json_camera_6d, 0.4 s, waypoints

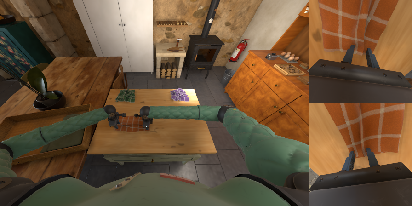R -60 197 890, -1 64 77, 5 -77 64, 36. L -314 188 898, -1 64 77, -5 77 -64, 36. Base. Head 0 50. Camera 1609, 0 -64 -77
{"right": {"position": [-0.060, 0.197, 0.890], "rotation": [-0.999, -0.040, 0.026, 0.047, -0.766, 0.641], "gripper": 0.036}, "left": {"position": [-0.314, 0.188, 0.898], "rotation": [0.999, 0.039, -0.024, -0.045, 0.771, -0.635], "gripper": 0.036}, "base": [0.000, 0.000, 0.000], "head": [-0.002, 0.872]}

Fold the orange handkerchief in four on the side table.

{"right": {"position": [-0.060, 0.198, 0.888], "rotation": [-0.999, -0.041, 0.025, 0.048, -0.766, 0.641], "gripper": 0.036}, "left": {"position": [-0.314, 0.189, 0.896], "rotation": [0.999, 0.038, -0.024, -0.045, 0.771, -0.635], "gripper": 0.036}, "base": [0.000, 0.000, 0.000], "head": [-0.002, 0.872]}
